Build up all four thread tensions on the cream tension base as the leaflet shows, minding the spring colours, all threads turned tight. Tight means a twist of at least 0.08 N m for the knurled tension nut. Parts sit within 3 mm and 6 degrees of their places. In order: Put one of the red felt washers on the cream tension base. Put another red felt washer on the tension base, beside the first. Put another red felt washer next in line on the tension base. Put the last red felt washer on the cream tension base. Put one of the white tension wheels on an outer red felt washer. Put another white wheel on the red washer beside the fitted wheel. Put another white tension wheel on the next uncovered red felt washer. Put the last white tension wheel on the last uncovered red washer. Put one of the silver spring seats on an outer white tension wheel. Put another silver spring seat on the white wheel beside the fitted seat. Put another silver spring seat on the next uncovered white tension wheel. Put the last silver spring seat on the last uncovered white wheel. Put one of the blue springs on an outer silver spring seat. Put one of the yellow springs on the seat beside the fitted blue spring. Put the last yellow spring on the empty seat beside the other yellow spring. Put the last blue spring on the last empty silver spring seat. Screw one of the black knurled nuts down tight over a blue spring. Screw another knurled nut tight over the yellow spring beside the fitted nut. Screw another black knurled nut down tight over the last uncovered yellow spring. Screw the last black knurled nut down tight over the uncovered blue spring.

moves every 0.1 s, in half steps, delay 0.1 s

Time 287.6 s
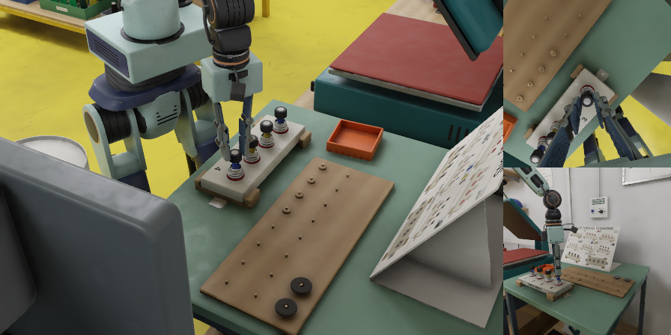C538 R489669483500600500405500470025e464538540

R500502498500618500500
R500502498500622500500
R500502498500620500500
R500502498500620500500
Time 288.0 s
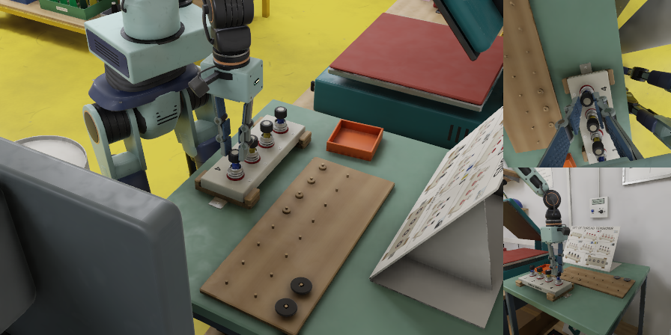C538 R490669483500600500417500555025e469538543

R498502498498620502500
R498502498498618502500
R498502498500620500500
R498502498500620500500
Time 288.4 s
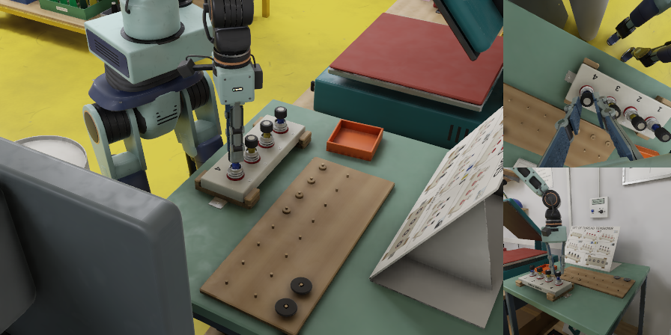C538 R490669483500600500492500600025e476540546

R498502498500618502500
R498502500500620502500
R498502500498612502500
R498502500498568500500
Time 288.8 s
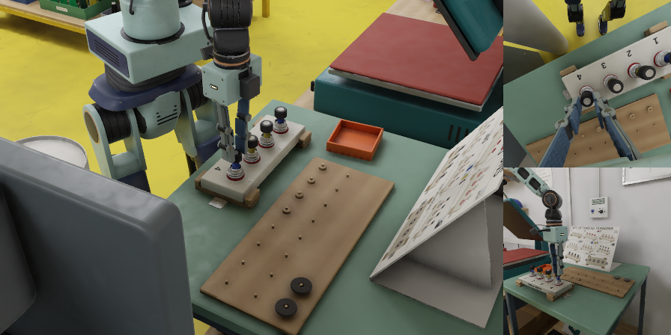C538 R490669483500600501573499568025e483543549

hold
R500502500500504502500
hold
hold
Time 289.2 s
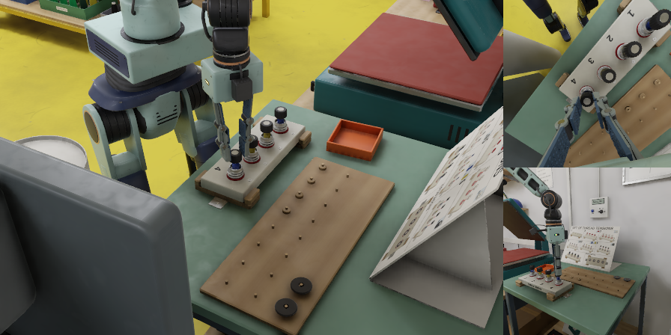C538 R490669483500600500590500543025e486544551

R498502500500498500510
R498502500500498500508
R500502500
hold
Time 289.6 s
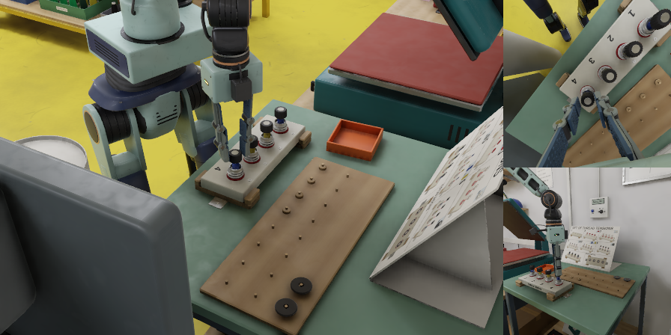C538 R489669483500600500590500543033e486544551

R502500500500492500500
R500500500500450500500
R498500498500406500500
R500498500502386500500
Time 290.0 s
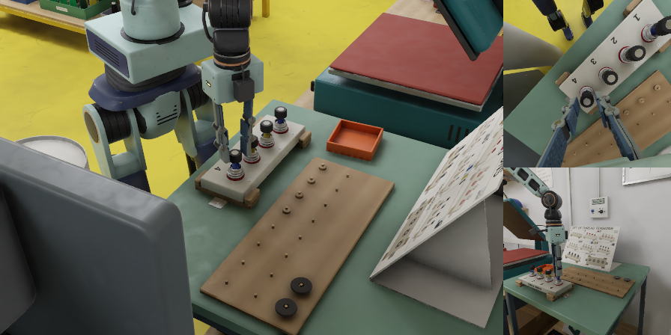C538 R490669483500600500582500557034e485543550

R500498500500382500500
R500500500500382500500
R500500502500384500500
R500500500500384500500
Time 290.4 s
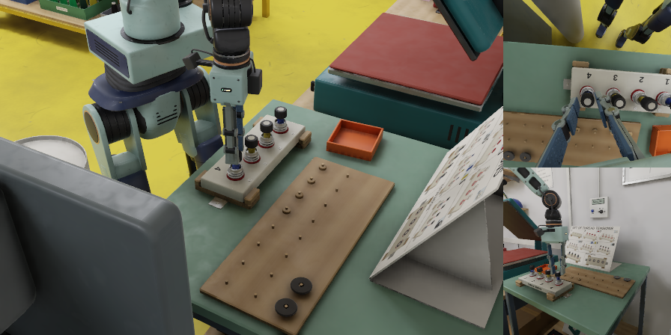C538 R489669483500600500508500600034e477540546

R500500500500384500500
R500500500502382500500
R500500500502380500500
R500500500500382500500
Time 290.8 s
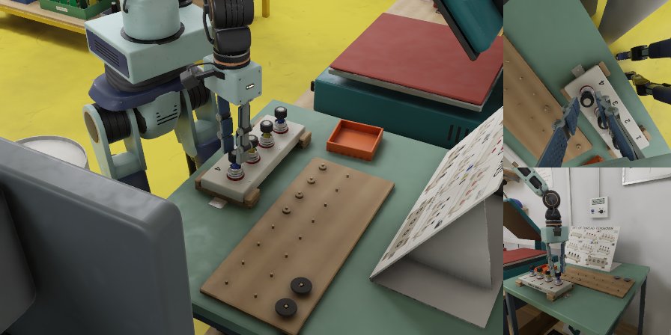C538 R489669483500600500427500569034e471539543

R500500500500382500500
R500500500500382500500
R500500500500384500500
R500500500502382500500
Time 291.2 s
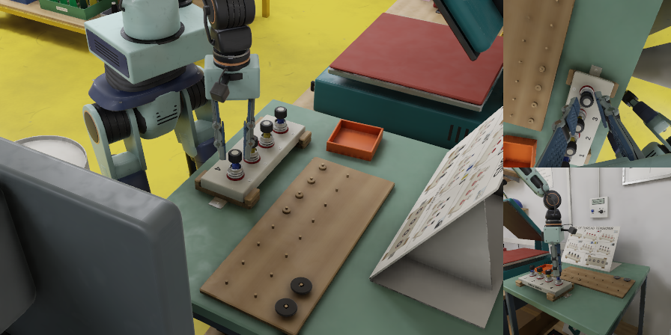C538 R489669483500600500403500475034e463538540

R500500500502382500500
R500500500500384500500
R500500500500382498500
R500500500500382500500
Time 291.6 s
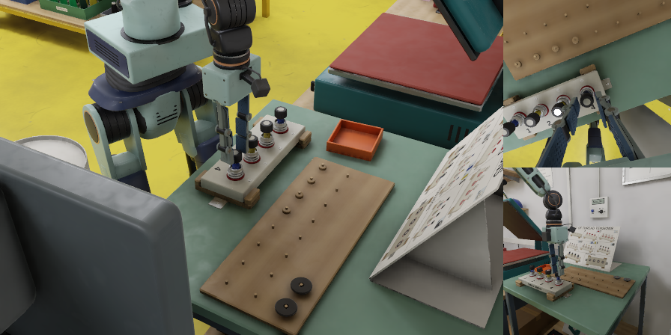C538 R489669483500600500459500409034e458538537

R500500500500382500500
R500500502500382500500
R500500500500380500500
R500500500500384500500
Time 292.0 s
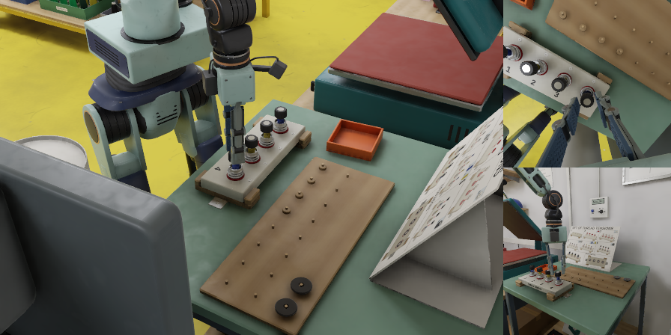C538 R489669483500600500546500411034e452538534

R500500500500382500500
R500500502500382500500
R500500500502382500500
R500500500502384500500e475506487
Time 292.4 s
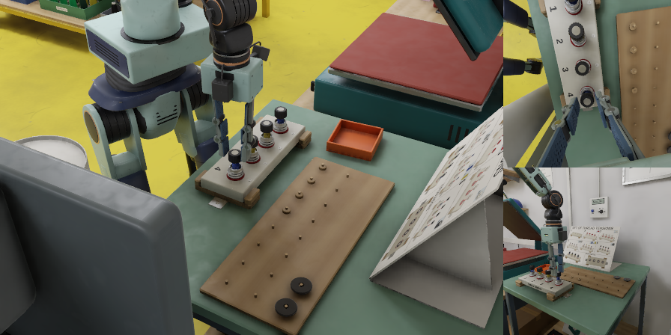C538 R489669483500600500598500481034e446540530

R500500500500392498500
R500500502500432498500
R498500500500478500500
hold
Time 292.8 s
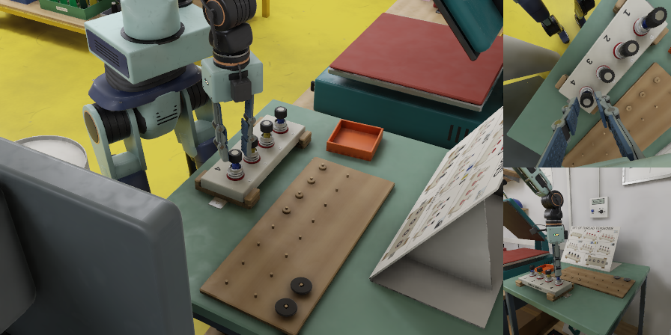C538 R489669483500600500591500542034e443540529

R500500500500500500487
hold
hold
hold
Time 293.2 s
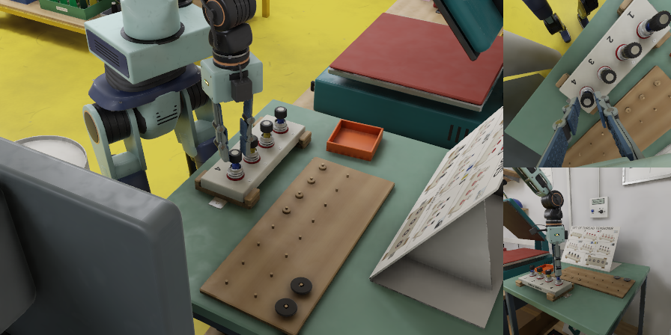C538 R489669483500600500590500543026e443540529

R500500500500508500500
R500500500500550500500
R500500500500594500500
R500500500500616500500
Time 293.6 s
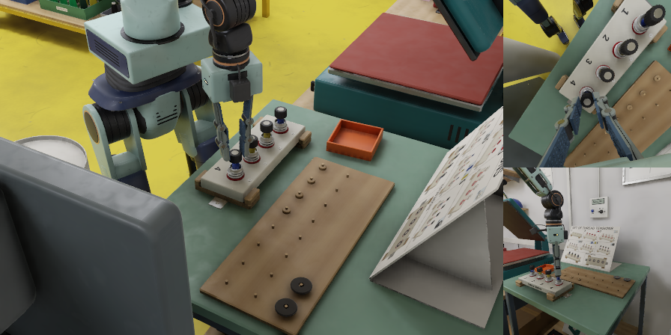C538 R489669483500600500596500529026e444540529

R500500500500618500500
R500500500500618502500
R500500500500618502500
R498500500500618500500
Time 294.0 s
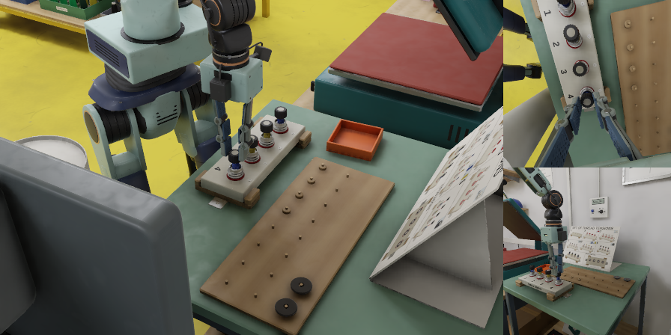C538 R489669483500600500576500435026e452538534

R498500500500618500500
R498500500502616502500
R498500500502618502500
R498502500500618502500
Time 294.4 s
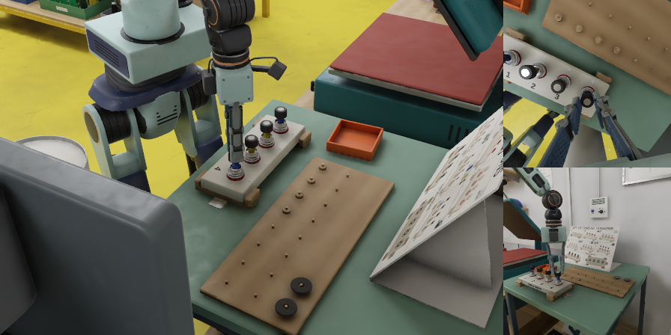C538 R490669483501600500508500400026e456538536

R498502502500616502500
R498502502500618500500
R498502502500616500500
R498502502502616500500
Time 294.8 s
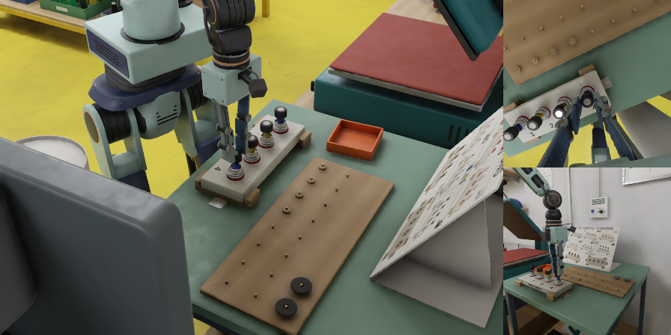C538 R490669483501600499420500440026e462538540

R498502502502618500500
R498502502502618500500
R500502502500618502500
R500502502500620502500
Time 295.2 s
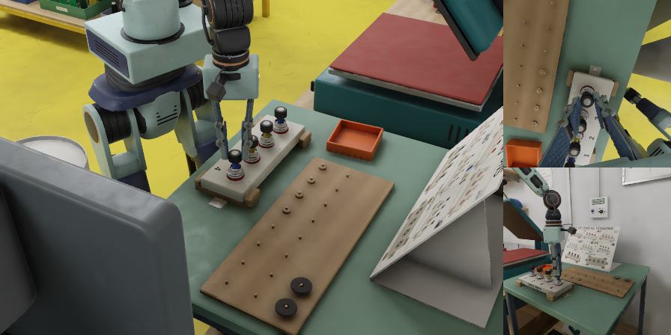C538 R489669483501600500403501526026e468538542

R500502502500616500500
R500502502500616500500
R500502502500618500500
R500502502500616500500
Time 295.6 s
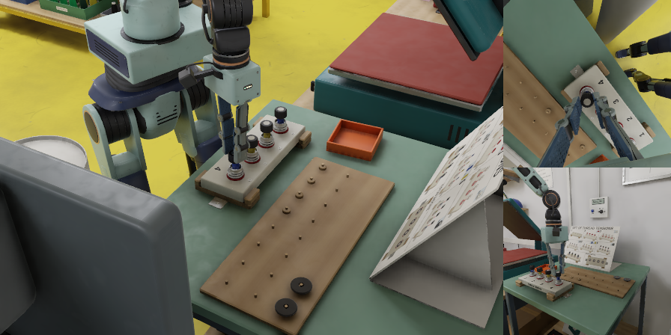C538 R489669483500600500450500587026e473539545

R500500502500618500500
R500500500500618500500
R500500500500620500500
R500500500500620500500
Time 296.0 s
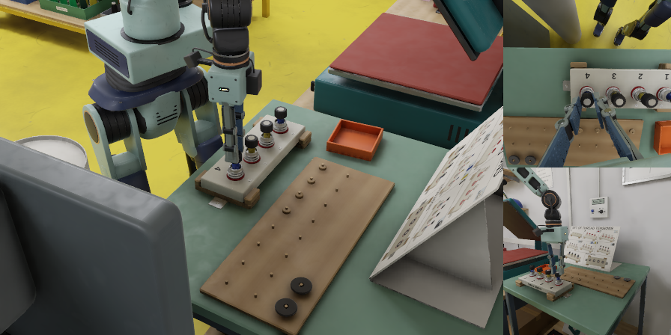C538 R489669483500600500536500593026e480541548

R500500500500610500500
R500500500500568500500
R500500500500524502500
hold
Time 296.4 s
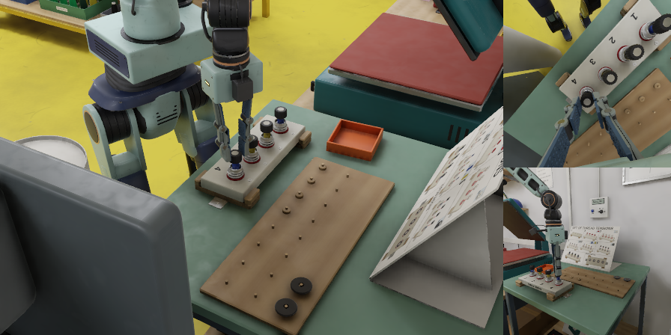C538 R490669483500600500590500545026e486544551

hold
R500500500500498500510
R500500500500498500508
hold
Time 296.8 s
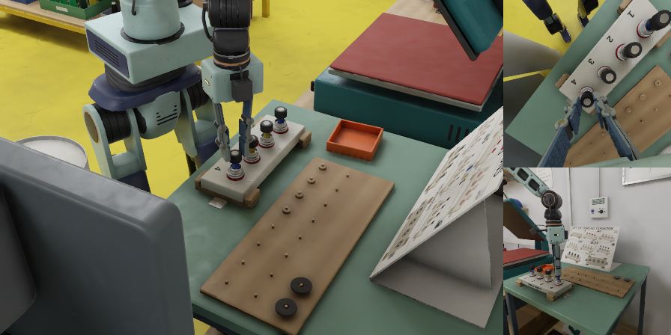C538 R490669483500600500590500543028e487544551

hold
R500502500500492500500
R500502500500452500500
R498500500500406500500
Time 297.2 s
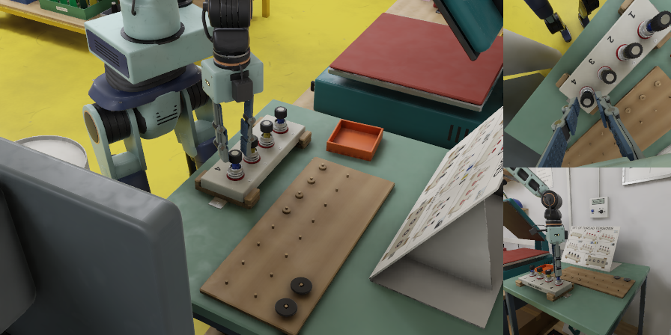C538 R490669483500600500589500545034e487544551

R498498498500386500500
R500500500500384500500
R502500500500380500500
R500500500500382500500
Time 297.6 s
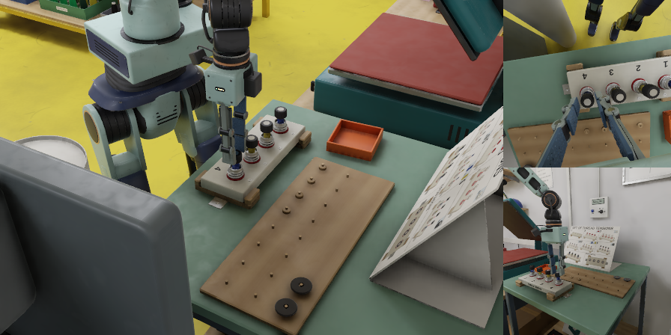C538 R489669483500600500519500598034e478540547

R500498500500384500500
R500500500502384500500
R500500500502382500500
R500500500500384500500
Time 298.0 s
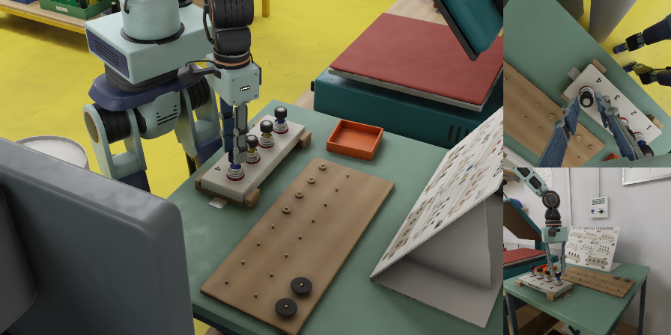C538 R489669483500600500444500583034e472539544

R500500500500382500500
R500500500500382500500
R500500498502384500500
R500500500502382500500
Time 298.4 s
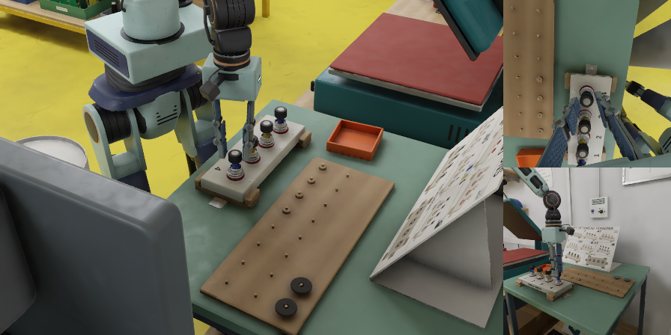C538 R489669483500600499400500508034e466538541

R500500500500382498500
R500500500500382498500
R500500500500384500500
R500500500500382500500
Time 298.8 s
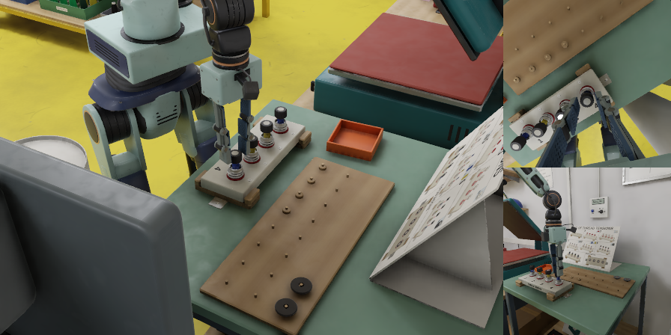C538 R489669483501600500431500427034e460538538

R500500502500384500500
R500500502500384500500
R500500500500380500500
R500500498500384500500
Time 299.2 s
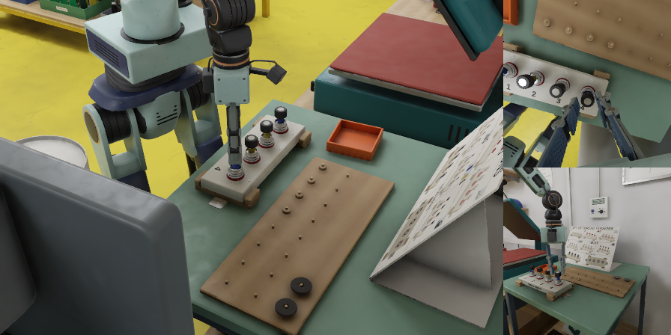C538 R489669483500600500514500401034e455538535

R500500500500382500500
R500500500500382500500
R500500500500384500500
R500500500500382500500
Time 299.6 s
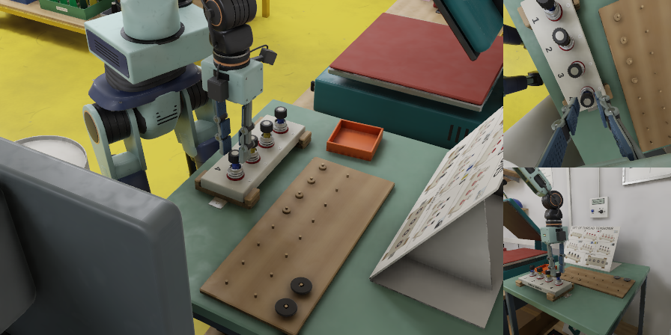C538 R489669483500600500591500459034e448539531

R500500500500380498500
R500500500500390498500
R498500500500432500500
R500500500500478500500
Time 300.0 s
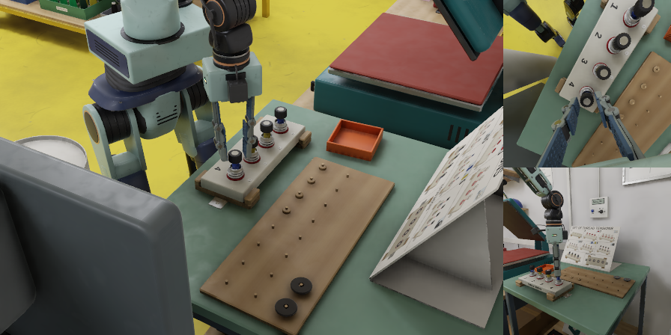C538 R489669483500600500594500534034e443541529

hold
R500500500500500500487
hold
hold
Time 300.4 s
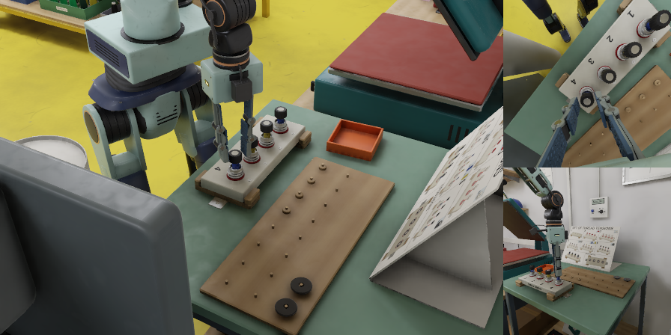C538 R489669483500600500590500543029e442541528

hold
R500500500500510500500
R500500500500550500500
R500500500500594500500
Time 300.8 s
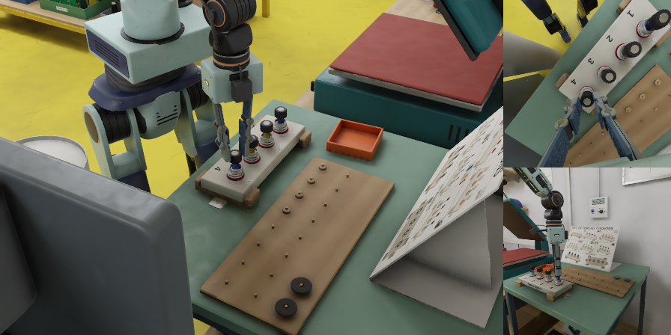C538 R489669483500600500593500536026e443540529

R500500500500616500500
R500500500500616500500
R500500500500618500500
R500502500500618500500
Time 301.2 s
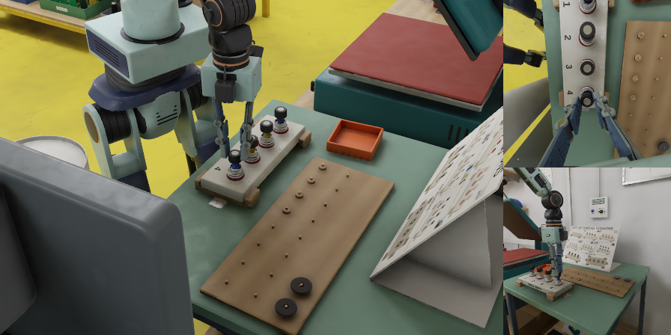C538 R489669483500600500589500454026e450539533

R500502500502620500500
R500502500502618500500
R500502500500618502500
R500502500500616502500
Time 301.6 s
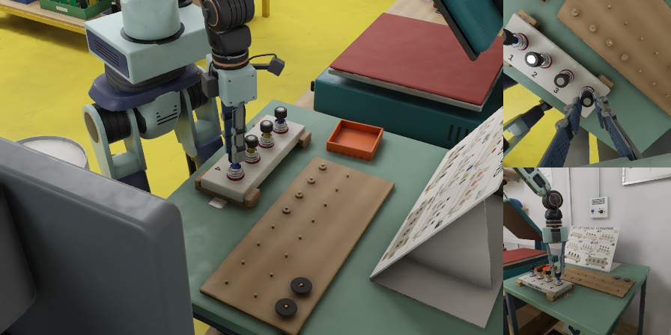C538 R489669483501600500529500404026e454538535

R500502500500618500500
R500502500500620500500
R500502500502616500500
R500502500502616500500
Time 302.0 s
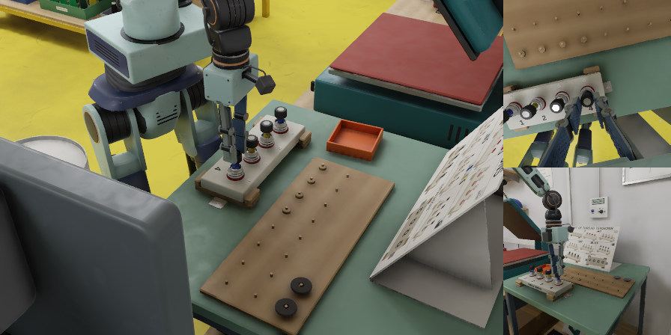C538 R489669483501600500443500418026e460538538

R500502502500618500500
R498502502500618500500
R500502500500616500500
R500502500500618502500
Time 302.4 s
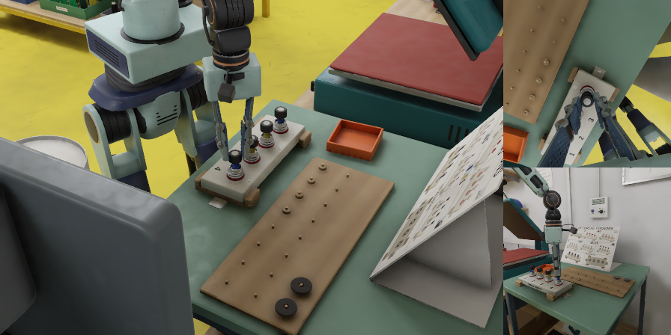C538 R489669483501600500400501492026e465538541

R500502500500618500500
R500502500500616500500
R500502500500618500500
R500502500500618500500
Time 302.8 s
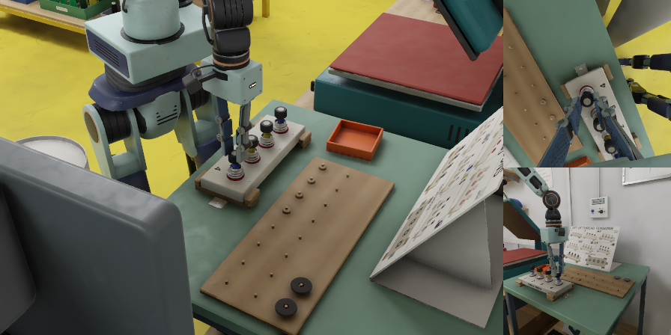C538 R489669483500600500440500580026e473539544

R500502500500618500500
R500502500500618500500
R500502500500616500500
R500502500500616502500
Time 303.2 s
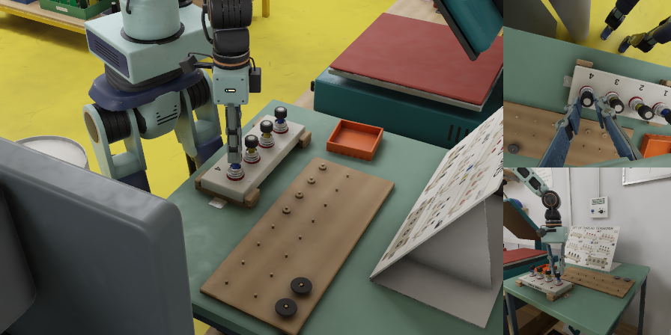C538 R490669483500600500515500599026e478540547

R500502500500616502500
R498500500500610500500
R498500500500570500500
R500500500500524500500
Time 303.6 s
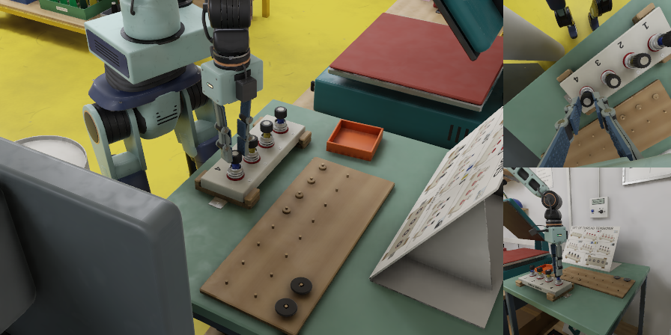C538 R490669483500600500588499547026e486544550

hold
hold
R498500500500500500510
R498500500500500500508
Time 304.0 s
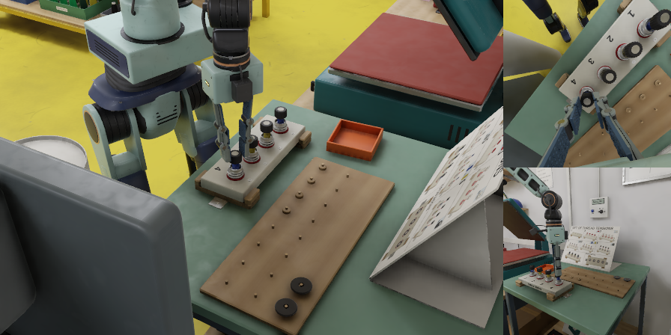C538 R490669483500600500590500543026e486544550

hold
hold
R502500500500472500500
R502500500500426500500
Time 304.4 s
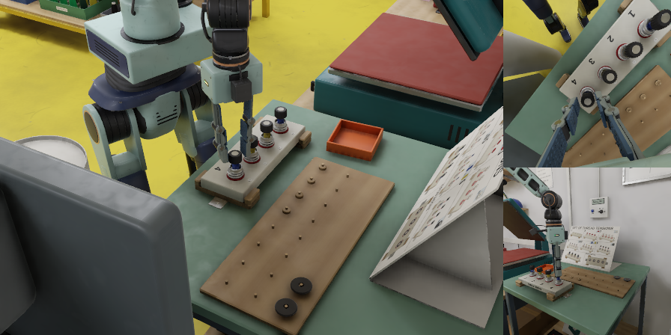C538 R489669483500600500590500543034e486544550

R500500500500394500500
R498500500500384500500
R500500500500380500500
R500500500500382500500
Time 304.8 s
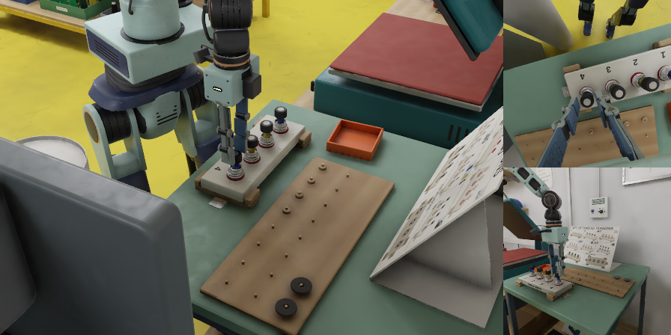C538 R489670483500600500530500595034e478541547

R500500500500382500500
R500500500500384500500
R500500500502382500500
R500500500502384500500
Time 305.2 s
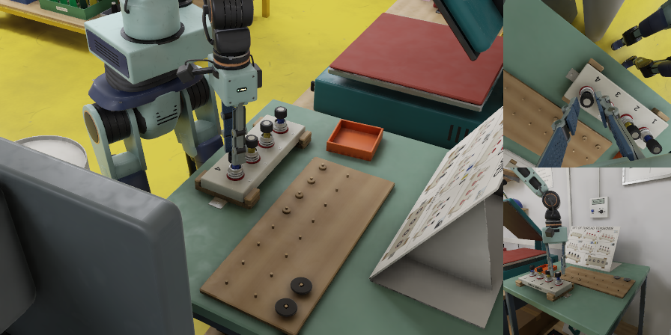C538 R489670483500600500454500589034e473539544

R500500500500380500500
R500500500500380500500
R500500500500382500500
R500500500500384498500
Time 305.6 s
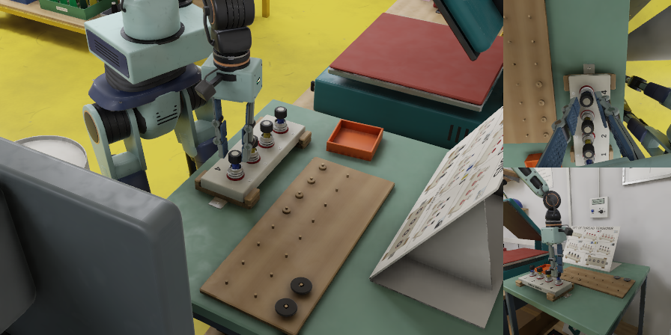C538 R489670483500600500402500518034e467538541

R500500500502384500500
R500500500502382500500
R500500500500382500500
R500500500500384500500
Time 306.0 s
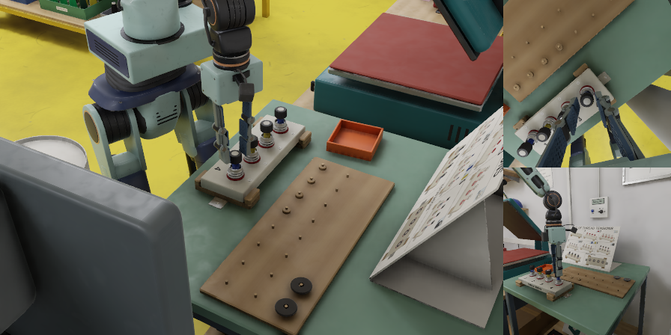C538 R489669483500600500424500435034e461538538

R500500500500382500500
R500500500500380500500
R500500500500382500500
R500500500500384500500
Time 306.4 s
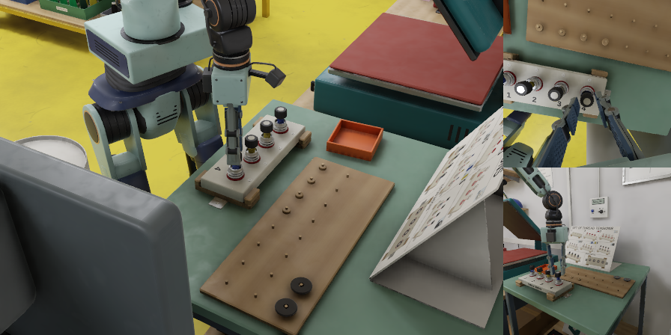C538 R489669483500600500504500400034e456538536

R500500500500382500500
R500500500500382498500
R500500500502384498500
R500500500500384500500
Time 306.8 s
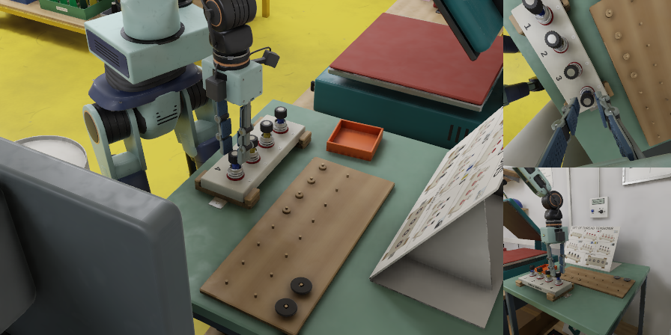C538 R489669483500600500587500450034e448539531

R500500500500384500500e479504489
R500500502500382500500
R500500500500410500500
R500502500500458500500
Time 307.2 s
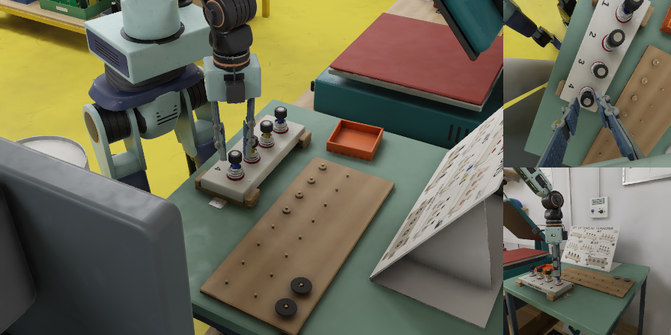C538 R489669483500600500594500534034e443541529

hold
hold
R500498500500502500480
hold
